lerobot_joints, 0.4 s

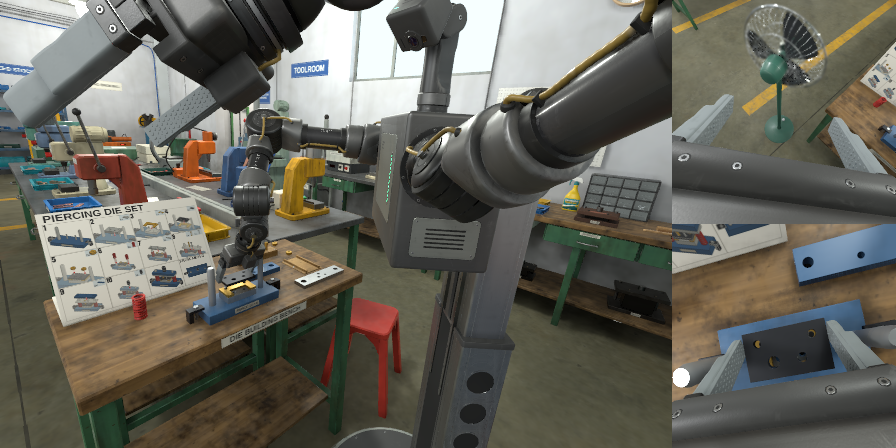R joints 97 -1 -132 104 -72 -19 58, 523 -164 98, 37 -34 -87, -68 -74 0, 93. L joints 28 116 14 140 -65 4 -39, 409 449 530, 80 4 -60, -6 -99 -15, 110. Torso joints 796. Base. Camera 237 702 536, -1 -96 -29, -100 -1 6
{"right_j1.pos": 97.2, "right_j2.pos": -0.6, "right_j3.pos": -132.4, "right_j4.pos": 103.6, "right_j5.pos": -72.0, "right_j6.pos": -19.4, "right_j7.pos": 58.0, "right_grip.pos": 85, "left_j1.pos": 27.9, "left_j2.pos": 116.4, "left_j3.pos": 14.0, "left_j4.pos": 140.4, "left_j5.pos": -65.3, "left_j6.pos": 3.9, "left_j7.pos": -38.6, "left_grip.pos": 100, "t1.pos": 795.9, "forward.pos": 0.0, "left.pos": 0.0, "turn_left.pos": 0.0}

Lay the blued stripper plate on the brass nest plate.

{"right_j1.pos": 96.3, "right_j2.pos": -0.7, "right_j3.pos": -132.7, "right_j4.pos": 103.0, "right_j5.pos": -71.8, "right_j6.pos": -20.1, "right_j7.pos": 57.9, "right_grip.pos": 76, "left_j1.pos": 28.0, "left_j2.pos": 116.4, "left_j3.pos": 14.0, "left_j4.pos": 140.4, "left_j5.pos": -65.3, "left_j6.pos": 4.0, "left_j7.pos": -38.6, "left_grip.pos": 100, "t1.pos": 796.0, "forward.pos": 0.0, "left.pos": 0.0, "turn_left.pos": 0.0}
